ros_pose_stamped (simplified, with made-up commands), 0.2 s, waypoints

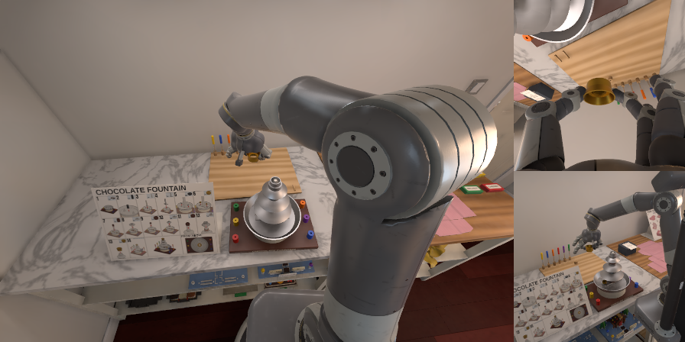R 606 201 284, 44 -10 -89, 31 95 5, 41, tips 0 -34 175, 30 95 176, 0 30 177, -30 96 176. Base. Camera 21 160 782, 70 3 -71, 4 -100 0
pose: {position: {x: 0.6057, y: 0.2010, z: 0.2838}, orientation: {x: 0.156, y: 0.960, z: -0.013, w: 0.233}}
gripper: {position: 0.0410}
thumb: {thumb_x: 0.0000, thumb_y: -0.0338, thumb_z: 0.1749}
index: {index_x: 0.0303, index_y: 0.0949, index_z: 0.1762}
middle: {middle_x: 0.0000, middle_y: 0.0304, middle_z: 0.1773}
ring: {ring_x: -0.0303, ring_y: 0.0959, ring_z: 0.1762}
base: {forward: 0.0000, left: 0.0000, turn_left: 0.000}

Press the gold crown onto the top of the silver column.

pose: {position: {x: 0.5604, y: 0.1768, z: 0.3138}, orientation: {x: 0.199, y: 0.951, z: -0.028, w: 0.233}}
gripper: {position: 0.0262}
thumb: {thumb_x: 0.0000, thumb_y: -0.0006, thumb_z: 0.1621}
index: {index_x: 0.0303, index_y: 0.0946, index_z: 0.1763}
middle: {middle_x: 0.0000, middle_y: -0.0186, middle_z: 0.1533}
ring: {ring_x: -0.0303, ring_y: 0.0962, ring_z: 0.1757}
